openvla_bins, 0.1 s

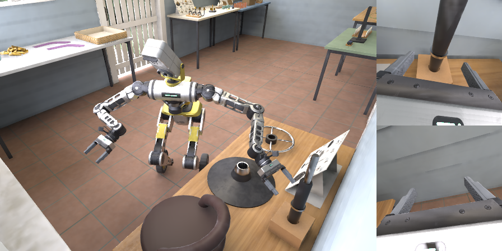R -523 168 1308, -61 70 -38, -75 -35 56, 110. L 443 281 1107, 53 73 -43, -83 33 -45, 110. Base. Camera 1094, -3 -83 -56

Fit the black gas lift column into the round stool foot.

128 128 128 128 128 128 255 136 135 120 128 128 128 255 128 128 128
